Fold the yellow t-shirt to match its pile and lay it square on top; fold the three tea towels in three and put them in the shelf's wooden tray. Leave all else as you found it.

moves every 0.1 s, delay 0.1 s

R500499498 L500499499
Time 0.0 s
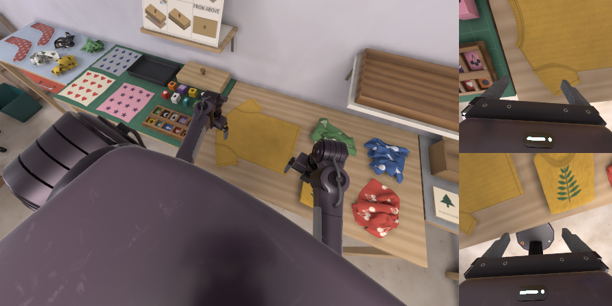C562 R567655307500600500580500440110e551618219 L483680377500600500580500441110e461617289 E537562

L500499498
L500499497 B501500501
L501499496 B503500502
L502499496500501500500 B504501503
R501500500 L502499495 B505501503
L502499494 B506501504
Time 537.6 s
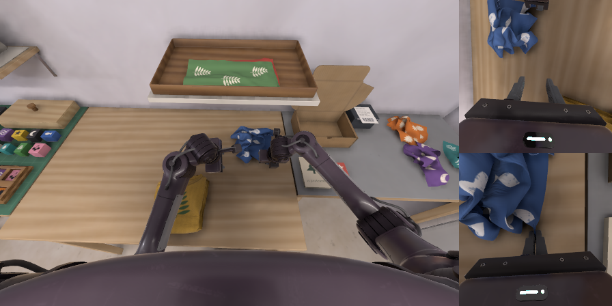C555 R543667358500594534600500501003e590604271 L493642344520589540504540408045e449621245 E500555

R500498495e510487508
R500496491
R500493488
R500490487
R500489486
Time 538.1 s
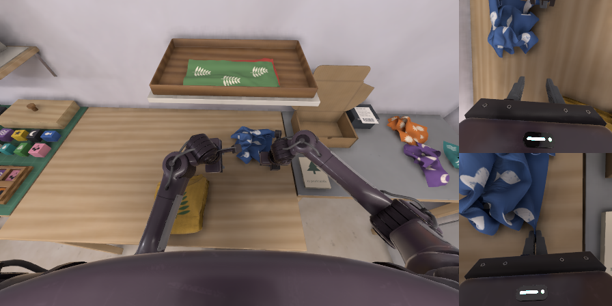C555 R544666353500594534600500501003e596599273 L493642343520589540504540408045e449621244 E500555

R500489484
R500487482
R500485480
R501481478
R500478476e508494499
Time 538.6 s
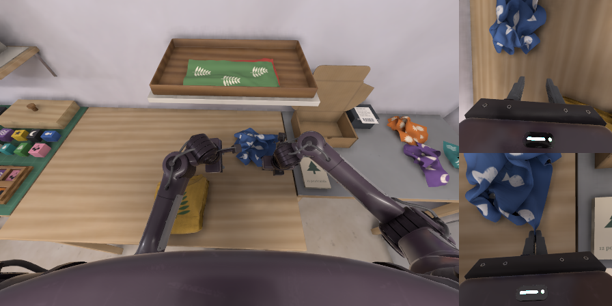C555 R544659344500594534600500501003e599599269 L493642343520589540504540408045e449621244 E500555

R499476475e512487505
R499474475e520471515
R499474475e525456522
R501475476e523452521
R501477477500500500500e517456516
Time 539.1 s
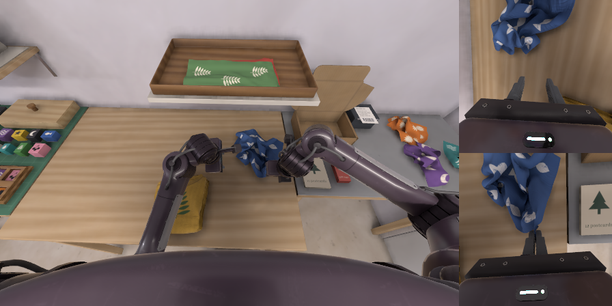C555 R544645331500594535600500501003e609587273 L493642343520589540504540408045e449621245 E500555

R500479478e512463512
R500480480500500500500e508468509
R500481482501500500500e506471507
R500483484e504473506
R500485486e502476506
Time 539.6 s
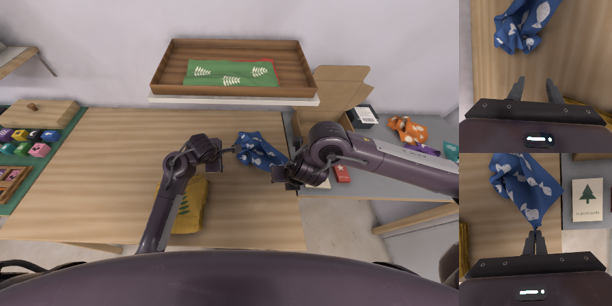C555 R545634320500593536600500501003e616567279 L493642343520589540504540408045e449621245 E500555

R500486487e500479505
R500488488501500499500e501481505
R499489490e500485505
R498491493501500500500e500488503
R499495496e499492501
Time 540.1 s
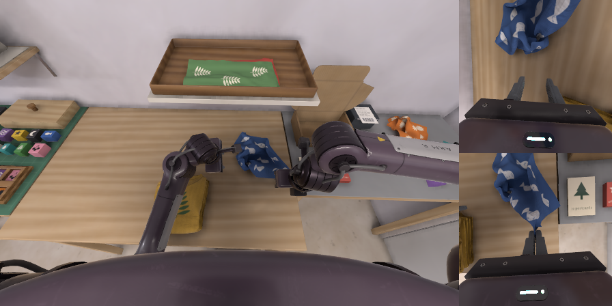C555 R546628314500593537600500501003e617555281 L493642344520589540504540408045e449621245 E500555

Re499497500
hold
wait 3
R498499498
hold
hold
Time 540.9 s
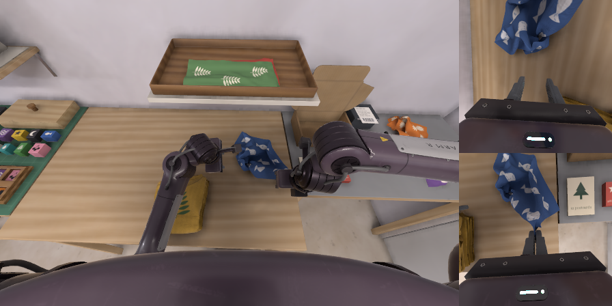C555 R545627314500593537600500501003e617554281 L493642344520589540504540408045e449621245 E500555

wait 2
R499498499 L499500499
R499496499
R498493499e499494501 Le496494501
R498491499e499490501 Le493490501
R499489499e500488500 Le490488501
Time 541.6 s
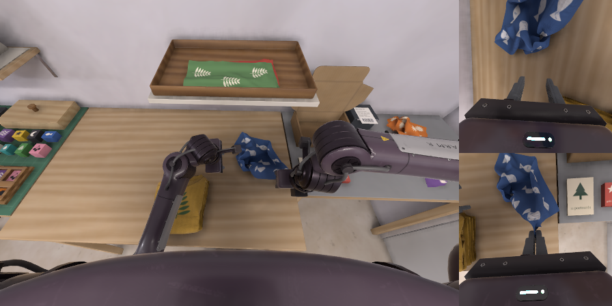C555 R545627314500593538600500501003e617554281 L493644344520589540504540408045e448622244 E500555

R499487499e500488499 L499501499e489487502
R499484499e500486500 Le488484502
R499483499e500483500 Le488482502
R499481499e500481500 Le487480503
R499480499e500481500 Le487479503
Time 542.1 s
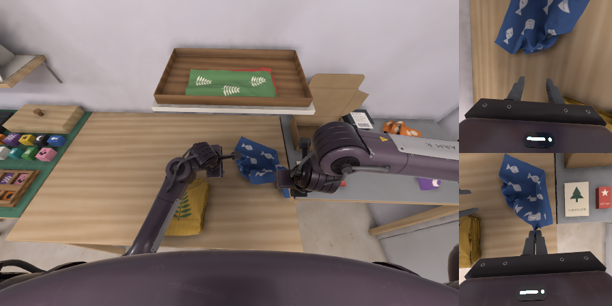C555 R545627314500593538600500501003e617554281 L493652344520589540504540408045e442622245 E500555

R499479498e500480500 Le488478503
R499478498e500479500 Le489478504
R499477499e500479500 Le490478504
R499478499e500480500 Le491478504
R499479499e500480500 Le492478504
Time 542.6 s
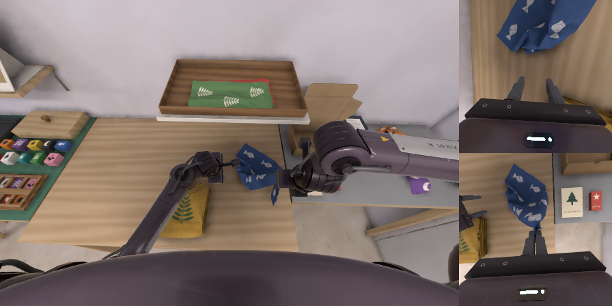C555 R545627314500593537600500501003e617554281 L493664344520589540504540408045e435621246 E500555

R499479499e500480500 Le494478504
R499480499e500480500 Le495478504
R499481499e500481500 Le497479504
R499483499e500483500 Le498482504
R499485499e500485500 Le499484504
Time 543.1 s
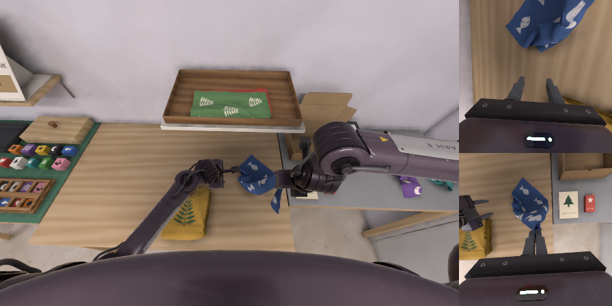C555 R545627314500593537600500501003e617554281 L493675343520589540504540408045e431620247 E500555

R499487499e500488500 L499498499e500487503
R499489498e500490500 Le500490503
R499491498e500492500 Le501493502
R499493499
hold
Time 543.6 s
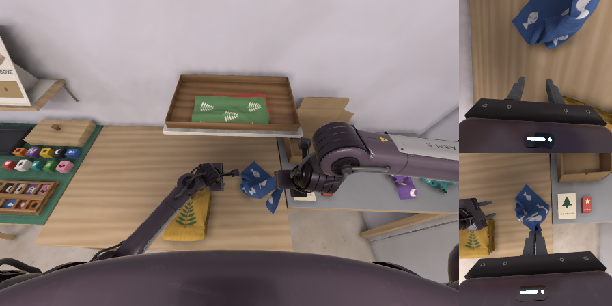C555 R545627314500593537600500501003e617554281 L493680343520589540504540408045e430619248 E500555

hold
hold
hold
hold
hold
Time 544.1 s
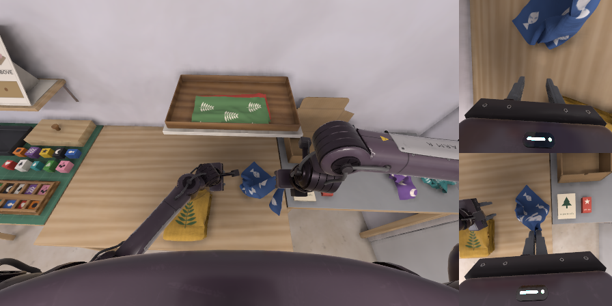C555 R545627314500593537600500501003e617553281 L493680343520589540504540408045e430619248 E500555

hold
hold
hold
hold
hold
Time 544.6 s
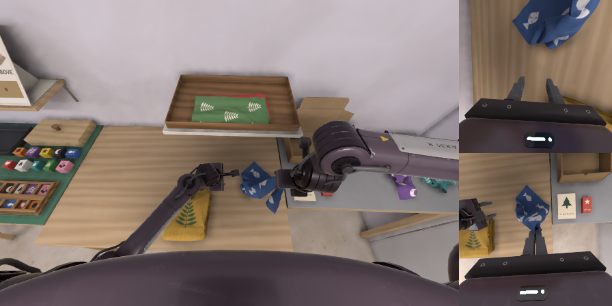C555 R545627314500593537600500501003e617553281 L493680343520589540504540408045e430619248 E500555

hold
hold
hold
hold
hold
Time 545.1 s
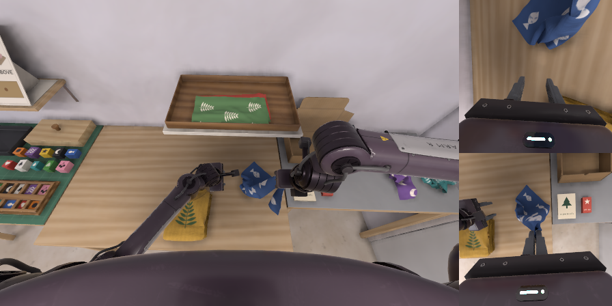C555 R545627314500593537600500501003e617553281 L493680343520589540504540408045e430619248 E500555

hold
hold
hold
hold
hold
hold
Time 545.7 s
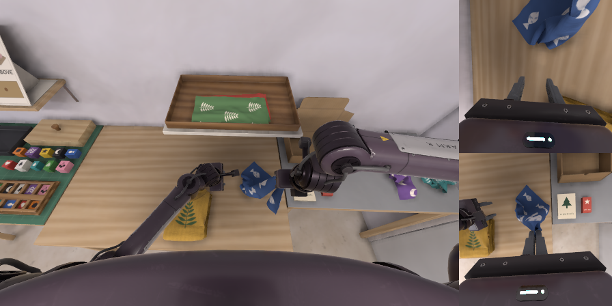C555 R545627314500593537600500501003e617553281 L493680343520589540504540408045e430619248 E500555

hold
hold
hold
L506500500498501500500
L513500501496501500503
L517501502495501500500
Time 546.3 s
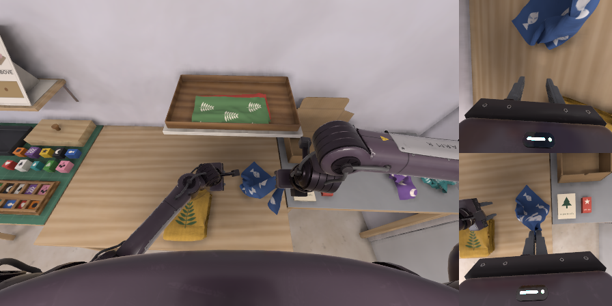C555 R545627314500593537600500501003e617553282 L494680344521590539503539408045e432619249 E500555

L519502502494501500500
L520504502494502501500
R499499498 L520504502494502501500
L519505501
L518506501
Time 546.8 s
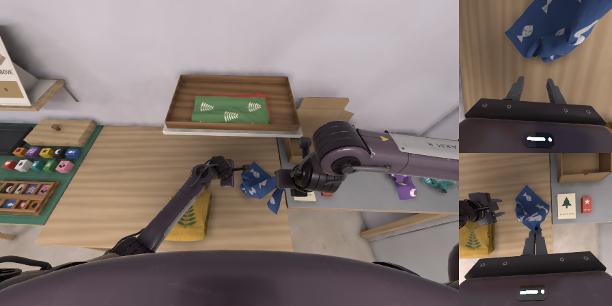C555 R545627314500593537600500501003e616553281 L504683345521594528500528404048e443619256 E500555

L516508500
L514508501
L511508500
L509506500
L504504499
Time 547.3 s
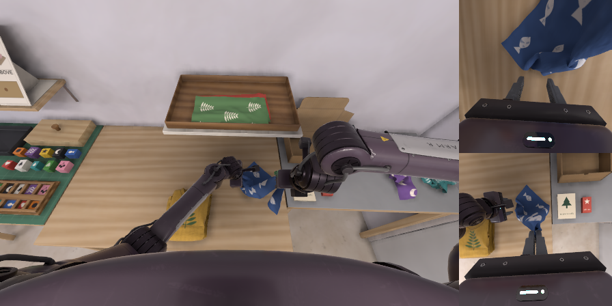C555 R545627313500593537600500501003e616553281 L513687346521594527500528404048e448617261 E500555

hold
hold
hold
hold
R500496504501500500500
R502493510503500500500e503492497
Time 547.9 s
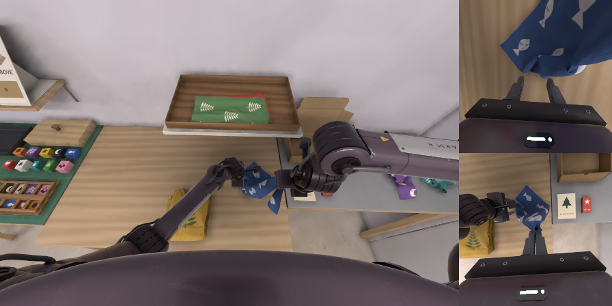C555 R545627314500593538600500501003e616553281 L515688346521594527500528404048e449617262 E500555

R503491514504500500500e503486497
R503489515504500500500e503485497
R503488516504500500500e504487497
R504487517505500500500e504490495
R504485517505500500500
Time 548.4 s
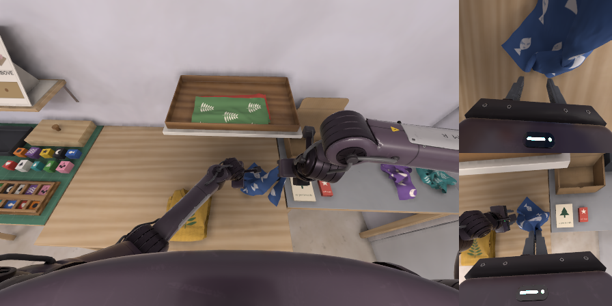C555 R547622323500590544600500500003e618547280 L515689346521594527500528404048e449616262 E500555

R504483517505500500500
R504482517506500500500
R504481516506500500500
R503480515507500500500
R503480514507500500500
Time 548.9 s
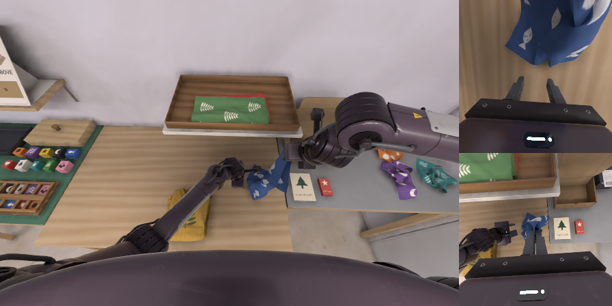C555 R550612332499585553600500501003e620544276 L515688346521594527500528404048e448617262 E500555

R503479513507500500500
R503479512507500500500
R502479510506500499500
R502480509506500499500
R501480508506500500500
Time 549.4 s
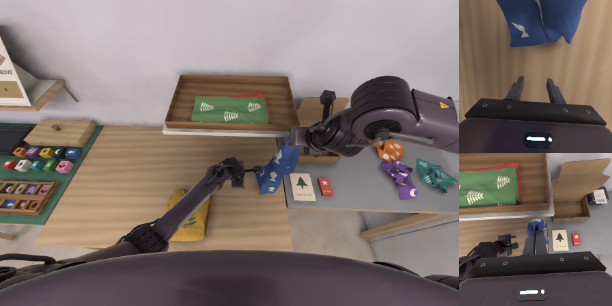C555 R552601340500578563600500501003e622542274 L514688346521594527500528404048e448617262 E500555

R501481507505500500500
R501484505504500500500
R501486503504500500500
R500491501
hold
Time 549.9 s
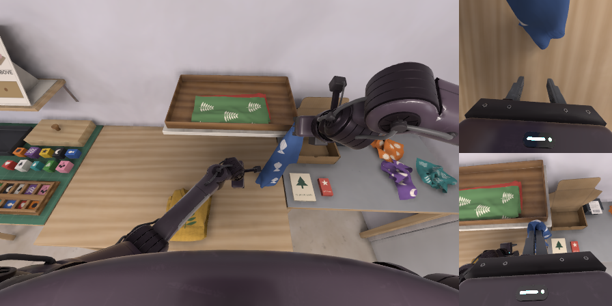C555 R554593343499572569600500501003e623541271 L515688346521594527500528404048e448617262 E500555

hold
hold
hold
hold
hold
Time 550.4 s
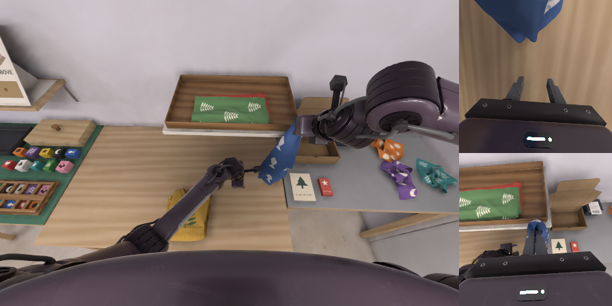C555 R554593343500572569600500501003e623541271 L515688346521594527500528404048e448617262 E500555

hold
hold
hold
hold
hold
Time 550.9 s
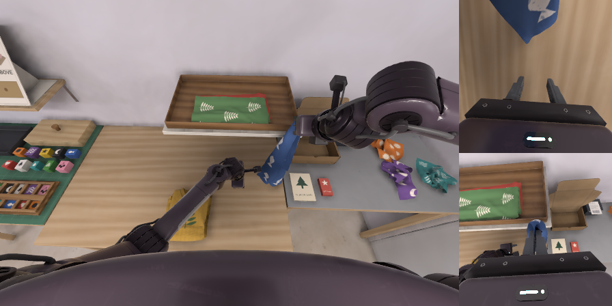C555 R554593343500572569600500501003e623541271 L515688346521594527500528404048e448617262 E500555

hold
hold
hold
hold
hold
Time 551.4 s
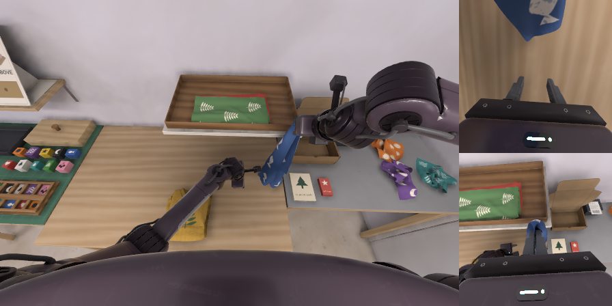C555 R554593343500572569600500501003e623541271 L515688346521594527500528404048e448617262 E500555

hold
hold
hold
hold
hold
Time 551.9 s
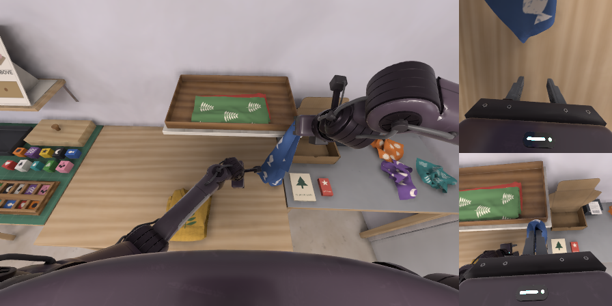C555 R554593343500572569600500501003e623541271 L515688346521594527500528404048e448617262 E500555

hold
hold
hold
hold
hold
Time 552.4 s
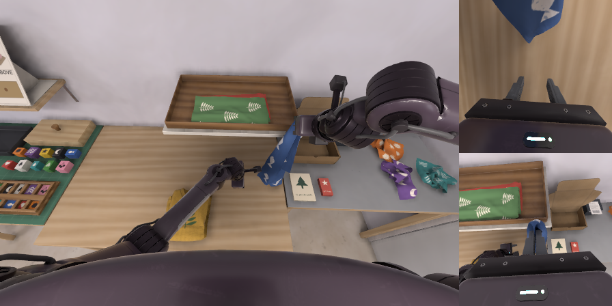C555 R554593343500572569600500501003e623541271 L515688346521594527500528404048e448617262 E500555

hold
hold
hold
hold
hold
hold
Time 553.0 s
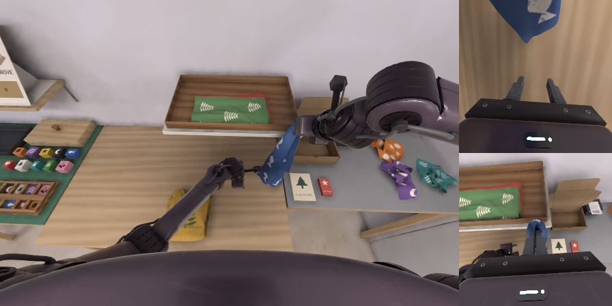C555 R554593343500572569600500501003e623541271 L515688346521594527500528404048e448617262 E500555

hold
hold
hold
L501499498500501496500
L503499497500502493500
L504500496500503491500
